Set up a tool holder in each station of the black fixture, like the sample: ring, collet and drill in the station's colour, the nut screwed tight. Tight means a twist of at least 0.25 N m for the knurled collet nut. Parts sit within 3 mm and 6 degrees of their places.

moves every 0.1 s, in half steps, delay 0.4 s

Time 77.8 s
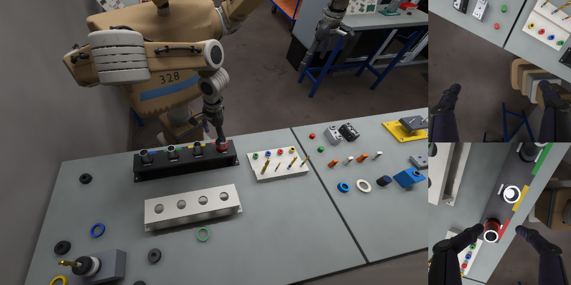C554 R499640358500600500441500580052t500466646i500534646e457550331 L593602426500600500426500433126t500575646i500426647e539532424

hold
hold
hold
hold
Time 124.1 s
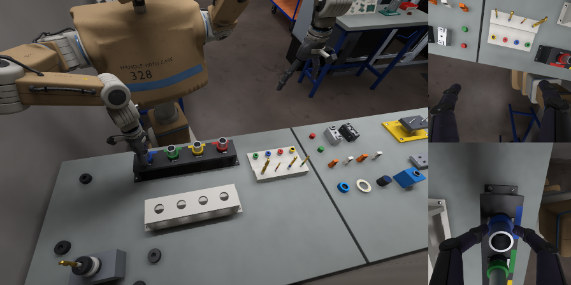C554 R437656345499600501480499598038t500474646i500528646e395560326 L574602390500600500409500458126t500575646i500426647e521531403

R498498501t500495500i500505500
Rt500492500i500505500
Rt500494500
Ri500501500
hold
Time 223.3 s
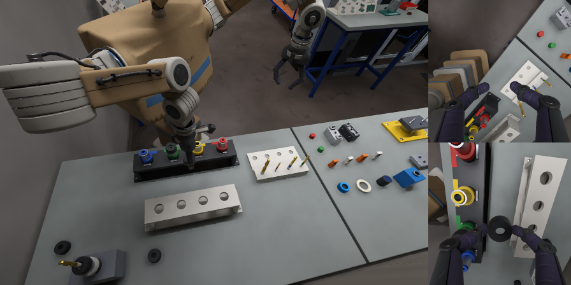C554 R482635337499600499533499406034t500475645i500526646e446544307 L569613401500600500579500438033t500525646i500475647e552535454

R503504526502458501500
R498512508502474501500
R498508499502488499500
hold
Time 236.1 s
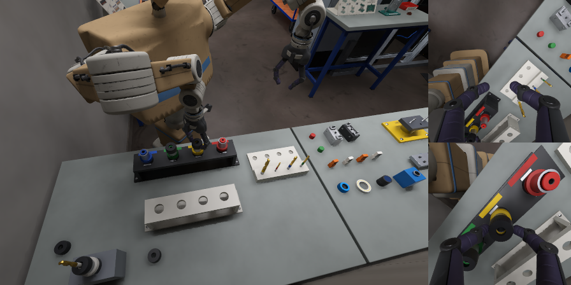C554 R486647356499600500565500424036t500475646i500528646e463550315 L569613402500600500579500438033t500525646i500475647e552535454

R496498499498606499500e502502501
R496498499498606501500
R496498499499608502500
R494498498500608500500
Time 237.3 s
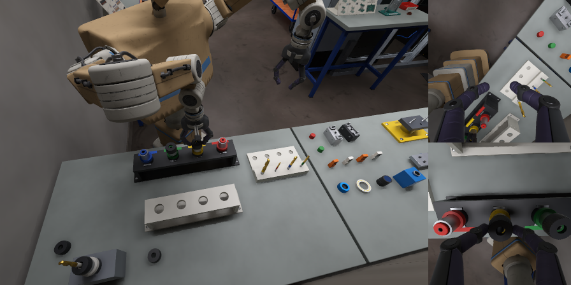C554 R486647355500600500400500506036t500475646i500527647e463553313 L569613402500600500579500438033t500525646i500475647e552535454

R493500502499606502500
R493498502499604502500e501502498
R495498503500606500500
R495500503500606500500
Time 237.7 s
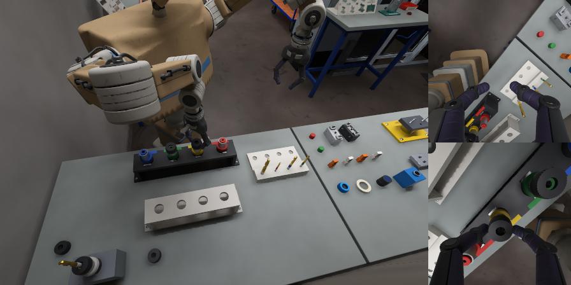C554 R486647355501600500427501568036t500475646i500527647e463553313 L569613402500600500579500438033t500525646i500475647e552535455

R495500503502606501500
R495498503502606501500e499506498
R495498503500608500500
R497500503500606500500
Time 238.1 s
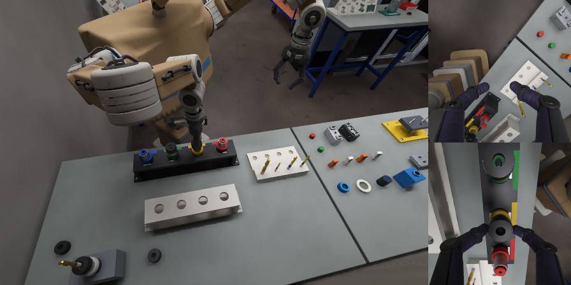C554 R486647355500600499506501600036t500475646i500528647e464554313 L569613401500600500579500438033t500525646i500475647e552535455

R497500503500604500500
R496498501500604500500e499502498
R495498503500582500500
R497498503500540500500
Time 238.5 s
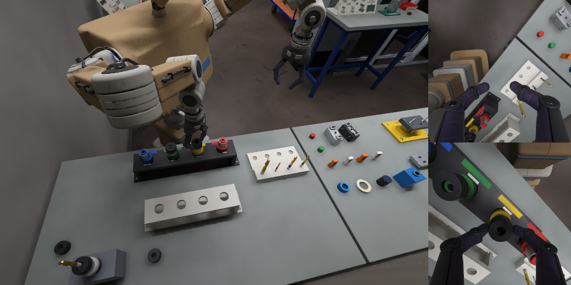C554 R486647355500600499575500566036t500475646i500528647e464555313 L569613401500600500579500438033t500525646i500475647e552535455

hold
hold
Rt500512496i500484495
Rt500505499i500493499
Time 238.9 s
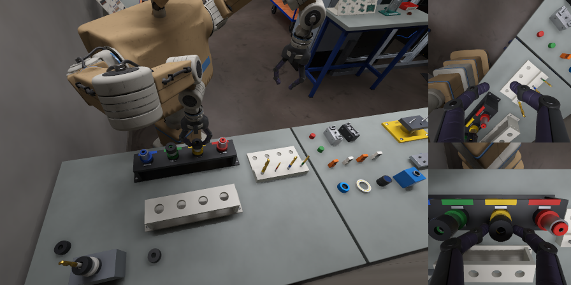C554 R486647355500600500600500507036t500475646i500528647e464555313 L569613401500600500579500438033t500525646i500475647e552535455

Rt500499500i500501500
Rt500497500i500502500
Rt500495500i500504500
Rt500492500i500505500
Rt500494500
Rt500497500i500501500
R498498499500498500500i500499500
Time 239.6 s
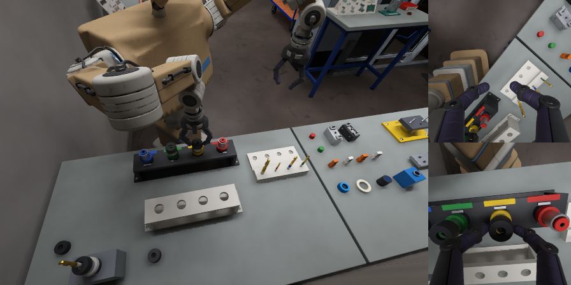C554 R486647355500600500600500506040t500473646i500530647e464555313 L569613401500600500579500438033t500525646i500475647e552535454

R498498501500466500500
R498498501500424500500
R498498501500402500500
R498498501500396500500e498494499
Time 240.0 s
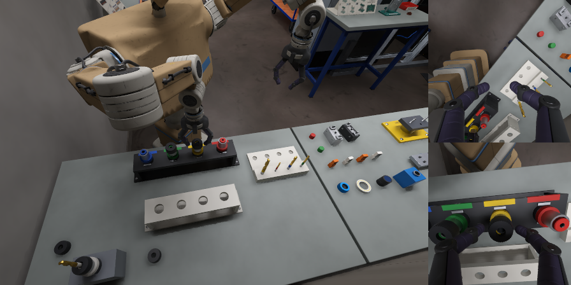C554 R486647355500600500600500506051t500467646i500534647e464555313 L569613401500600500579500438033t500525646i500475647e552535454

R498498501500394500500
R498496501500392500500
R498498501502394501500
R498498499500394500500e498494501
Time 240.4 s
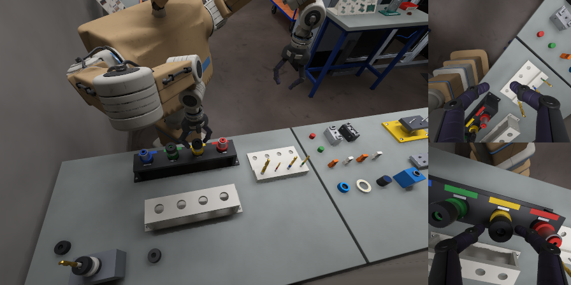C554 R486647355500600500587501550050t500467646i500533647e464555313 L569613401500600500579500438033t500525646i500475647e552535454

R498498499500394500500
R498496501500394500500
R498498501500394500500
R498498501500394500500e499496502
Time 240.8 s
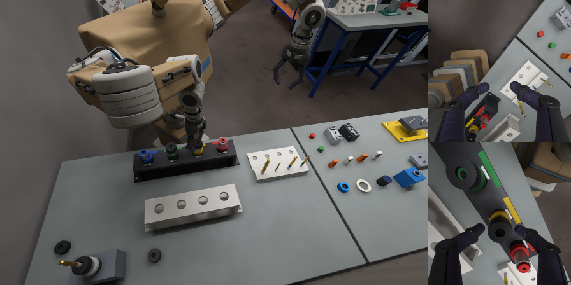C554 R486647355500600500526500596050t500467646i500533647e464555313 L569613402500600500579500438033t500525646i500475647e552535454

R498498501500396500500
R498498501500396500500
R498498501500396500500
R498498501500396500500e499494502
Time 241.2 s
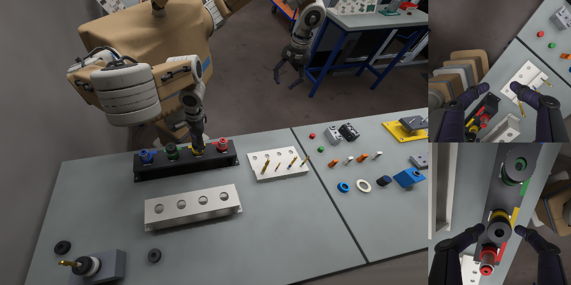C554 R486647355500600500450500587050t500467646i500533647e464554313 L569613401500600500579500438033t500525646i500475647e552535454

R498496501500394500500
R498496501500396500500
R498498501502396501500
R498498501502396501500e496496499
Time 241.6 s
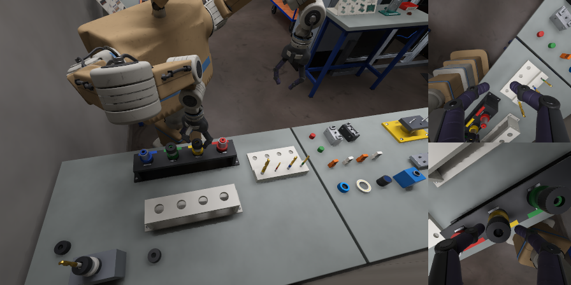C554 R486647355499600500401499517050t500467646i500533647e464552314 L569613401500600500579500438033t500525646i500475647e552535454

R498498499501394498500
R498498501501396498500
R498498501500396500500
R498498501500392500500e499496502
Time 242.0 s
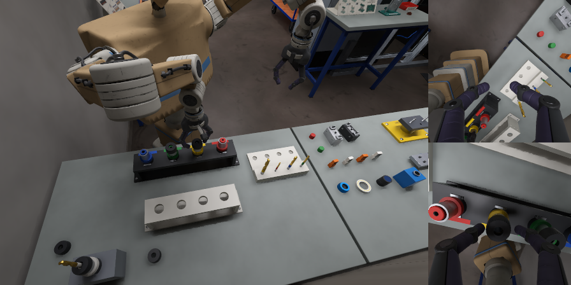C554 R486647356499600500418499443050t500467646i500533647e463552314 L569613401500600500579500438033t500525646i500475647e552535454

R498498501500394500500
R498498499500394500500
R498498501502396501500
R498498501502396501500e498494501
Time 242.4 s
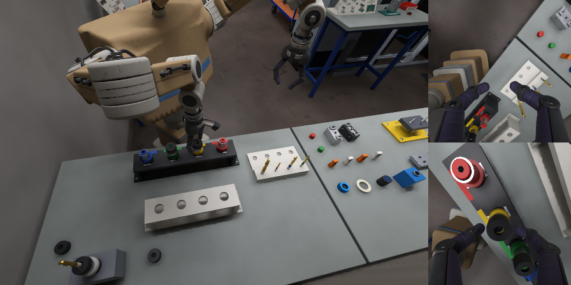C554 R486647355500600500482500402050t500467646i500533647e463551315 L569613401500600500579500438033t500525646i500475647e552535454

R498498501500396500500
R498496501500398500500
R498496501500428500500
R498498499500470500500
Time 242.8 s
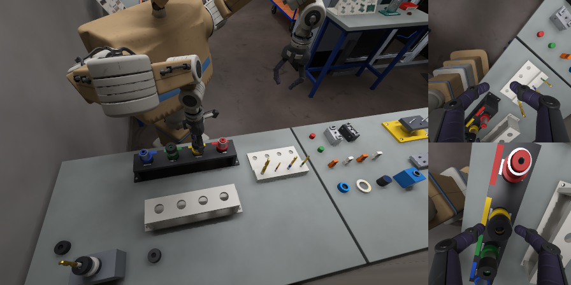C554 R486647355500600500557500418050t500467646i500533647e463550315 L569613401500600500579500438033t500525646i500475647e552535454

hold
Rt500504500i500496500
Rt500505500i500495500
Rt500505500i500495500
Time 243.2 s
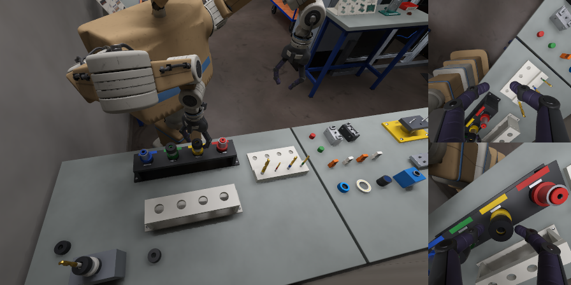C554 R486647355500600500594500465050t500467646i500533647e463549315 L569613402500600500579500438033t500525646i500475647e552535454

Rt500506500i500494500
Rt500506500i500499500
Rt500506500
Rt500504499i500493498
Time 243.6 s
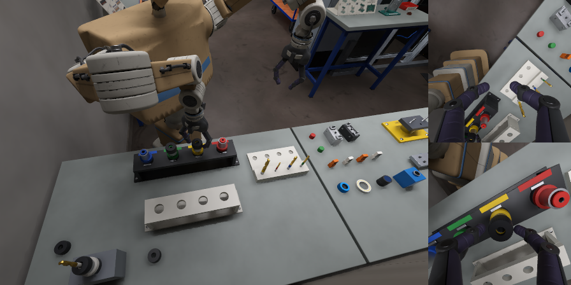C554 R486647355499600500594500465043t500471646i500530647e463549315 L569613401500600500579500438033t500525646i500475647e552535454

Rt500508497i500484496
R499498502500502500500t500512495i500477493
R498498501500534500500t500513495
R498496501500576500500i500478493
R498496501498600499500
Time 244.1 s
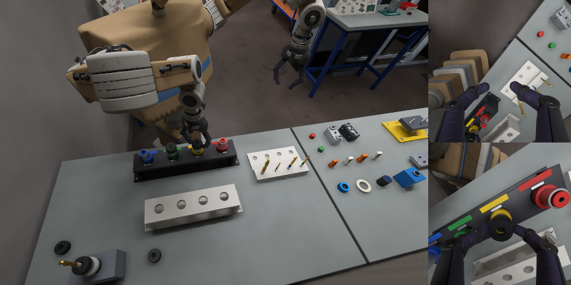C554 R486647355499600500594500465037t500475646i500529647e463549315 L569613401500600500579500438033t500525646i500475647e552535454

R498496501498606499500t500513496e500500500
R498496501501606498500t500514496
R498498501501604498500
R498498499500604500500
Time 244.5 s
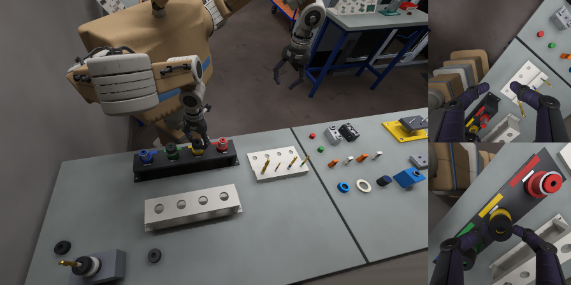C554 R486647355499600500568500427036t500475646i500527647e463550315 L569613401500600500579500438033t500525646i500475647e552535454

R498496499500606500500e500500500
R496496499498608499500
R496498499498606499500
R496498499500606500500
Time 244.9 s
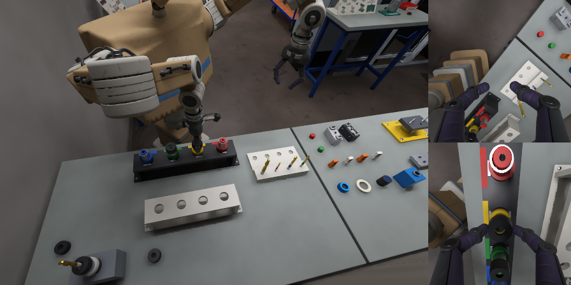C554 R486648356500600500498500400036t500475646i500527647e463551314 L569613402500600500579500438033t500525646i500475647e552535454

R496496499500606500500
R496498499499606502500e500502500
R496498499499604502500
R494498498498604501500
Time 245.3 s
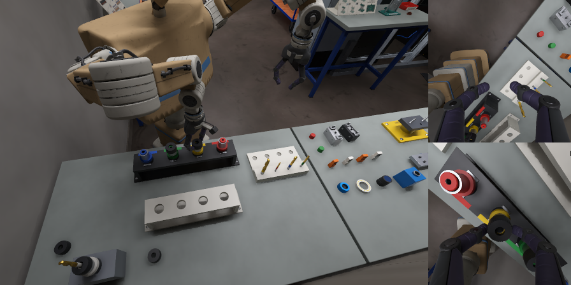C554 R486648356500600500427500431036t500474646i500526647e463552314 L569613402500600500579500438033t500525646i500475647e552535454

R494498500498606499500
R494498500500606500500
R494498500499604502500e501502498
R494498500499606502500
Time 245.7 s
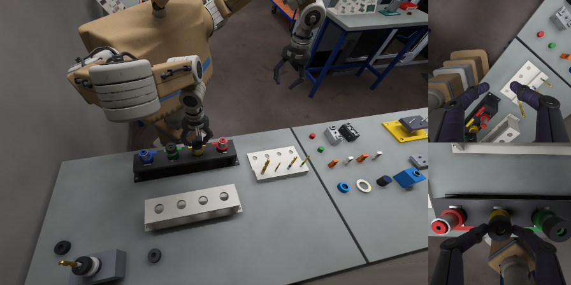C554 R486648356500600500400500492036t500474646i500526647e463552314 L569613402500600500579500438033t500525646i500475647e552535454

R496498501500606500500
R496498501500606500500
R496498501500606500500e501502498
R496498501500606500500
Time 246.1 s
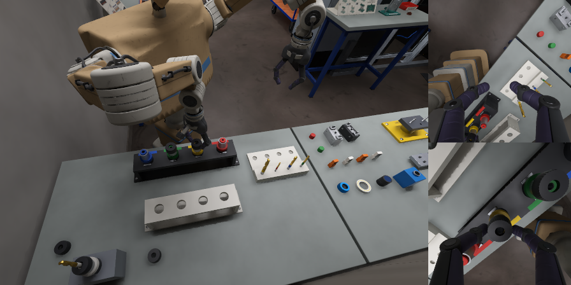C554 R486648355500600499431500572036t500474646i500526647e464553314 L569613402500600500579500438033t500525646i500475647e552535454

R496498501500604500500
R496498501502606501500
R495498503502606501500e499504498
R495498503500606500500
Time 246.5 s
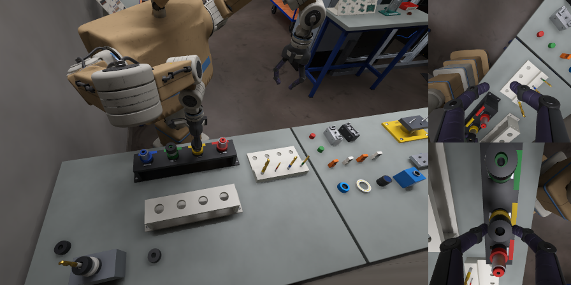C554 R486648355500600499502501600036t500474646i500526647e464554313 L569613401500600500579500438033t500525646i500475647e552535455

R495498503500604500500
R497498503500606500500
R498498501500604500500
R498498501500572500500e500500500
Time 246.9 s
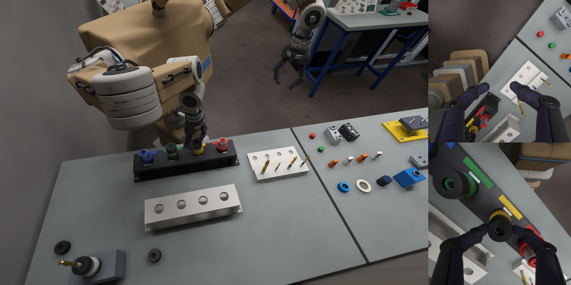C554 R486648355500600500571500570036t500475646i500527646e464555313 L569613401500600500579500438033t500525646i500475647e552535455

R498498501500528500500
R497496503500506500500
hold
Rt500513496i500482495
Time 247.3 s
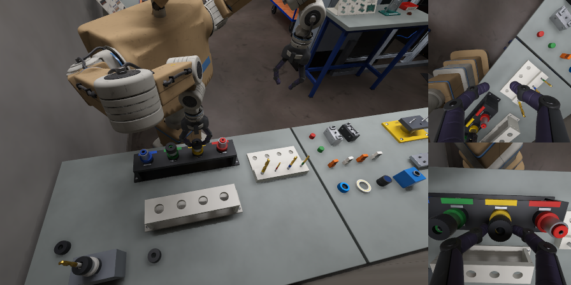C554 R486648355500600500600500509035t500475646i500527647e464556312 L569613401500600500579500438033t500525646i500475647e552535455

Rt500506498i500492498
Rt500499500i500501500
Rt500497500i500502500
R498498501t500495500i500504500
Rt500492500i500506500
hold
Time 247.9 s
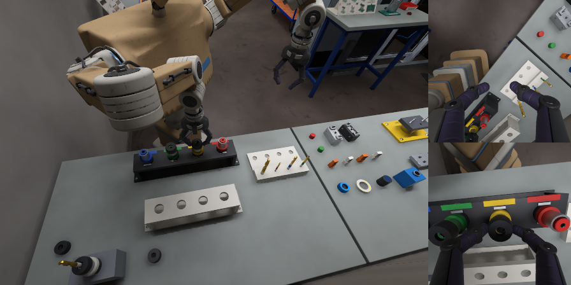C554 R486648355500600500600500506037t500475646i500528647e464555313 L569613401500600500579500438033t500525646i500475647e552535455

Rt500496500i500502500
Rt500499500
Ri500499500
hold
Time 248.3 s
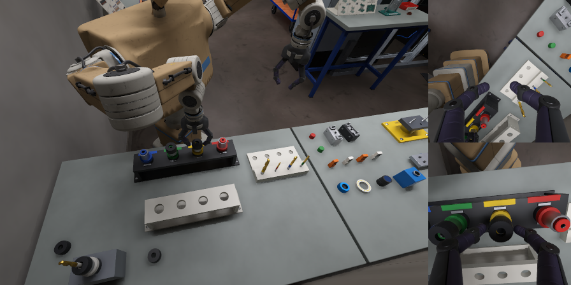C554 R486648355500600500600500506050t500467646i500534647e464555313 L569613402500600500579500438033t500525646i500475647e552535454

hold
R498484501500494500500t500499500i500501500
R497470497500484500500
R492462477500466500500
R488462455500454500500
R484470425500460500500e428478461
R480486403500468500500e416484458
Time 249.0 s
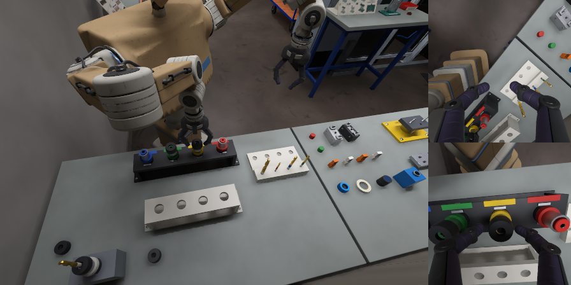C554 R486646355500600500600500510051t500466646i500534647e463553312 L569613401500600500579500438033t500525646i500475647e552535454

R475498395500460500500e417502456
R472506392498446499500e423516457
R470512394498436499500
R467518395498430499500
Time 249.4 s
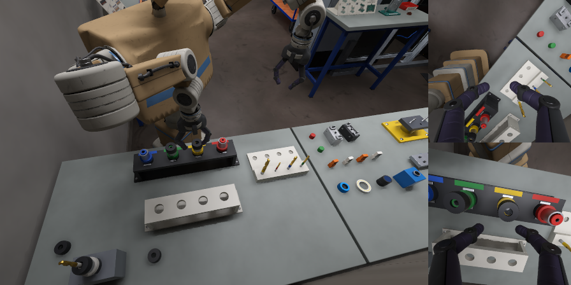C554 R483639343500600500593500537053t500465646i500534647e448549304 L569613402500600500579500438033t500525646i500475647e552535454

R465520397498428499500
R464522398498426499500
R461524402496428501500e452522486
R461526404496428501500e459518491
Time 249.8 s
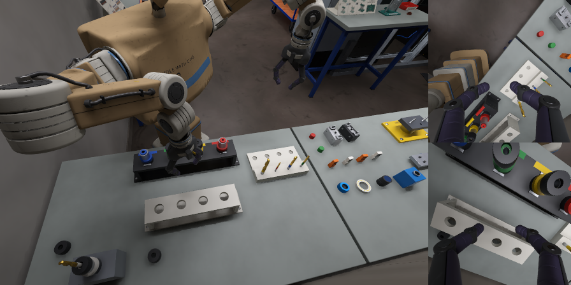C554 R478642320500600501571499570053t500465646i500534647e431554296 L569613401500600500579500438033t500525646i500475647e552535454

R459528403496426499500e461528491
R456534405498426499500
R453538410496430499500
R454544412496434499500
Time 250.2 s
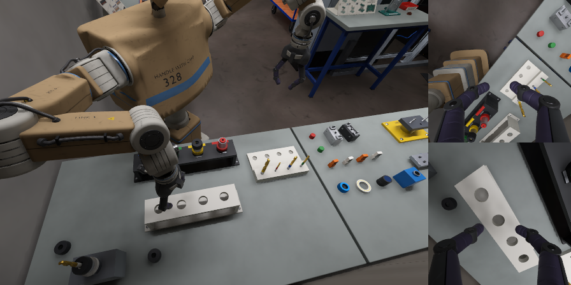C554 R470647298500600501525499597053t500465646i500534647e418560292 L569613401500600500579500438033t500525646i500475647e552535455

R455554423496438501500e494538492
R464560438496448501500e498546491
R477556462496464499500e504544493
R490546485496478499500e505536495
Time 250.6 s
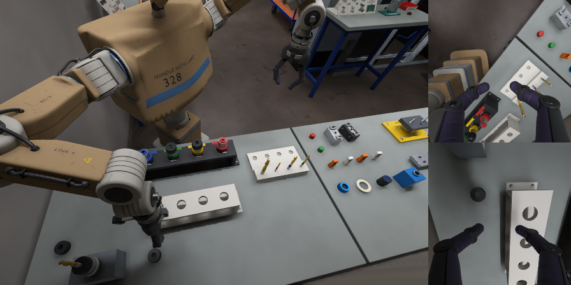C554 R460655278501600501473499596053t500465646i500534647e411566291 L569613401500600500579500438033t500525646i500475647e552535454

R498524499e505522497
hold
hold
hold
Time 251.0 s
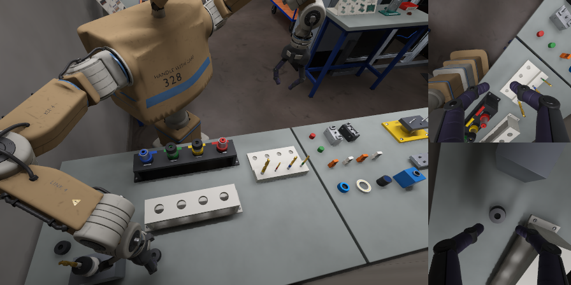C554 R453668266500600501443499582053t500465646i500534647e410575289 L569613401500600500579500438033t500525646i500475647e552535455

hold
hold
R501496502
R503494503
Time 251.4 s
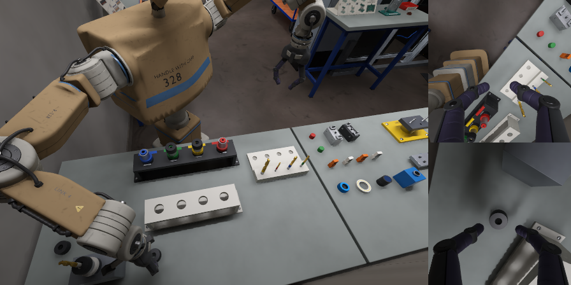C554 R453670266500600500442500581053t500465646i500534647e410576289 L569613401500600500579500438033t500525646i500475647e552535455

hold
R501496504
hold
hold
R499508502
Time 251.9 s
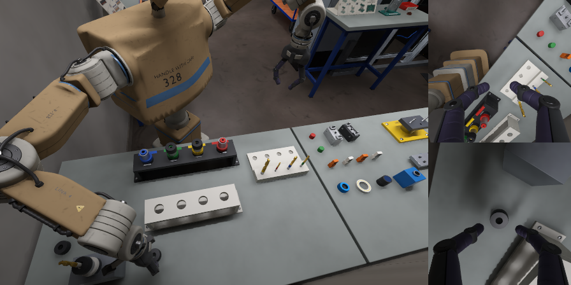C554 R454670266500600500442500581053t500465646i500534647e410576289 L569613401500600500579500438033t500525646i500475647e552535454

R499522502499500502500
R499534502
R499538502500500500500e515528498
R498532501e509526496
R497522503
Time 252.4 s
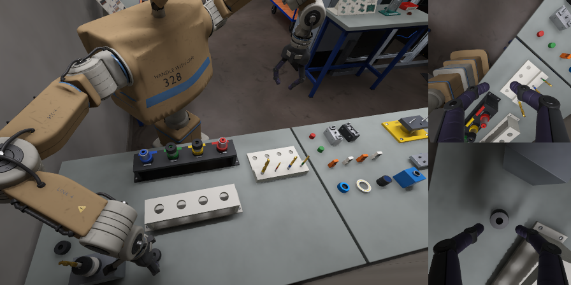C554 R454672266500600500442500581053t500465646i500534647e411576289 L569613401500600500579500438033t500525646i500475647e552535455

R499510504
hold
hold
Rt500505500i500495500
